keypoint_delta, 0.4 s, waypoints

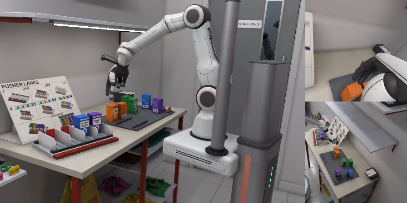R -223 331 1605, -16 99 -5, -24 1 97, 69, tips 22 21 176, 34 111 178, 9 111 178, -14 58 94, -30 56 84. Base. Camera 513, 1 22 98, 100 -5 0

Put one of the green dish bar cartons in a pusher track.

R541500618436495521510493523t500500500i500500500m500500500r500500499l500500500 B500500500
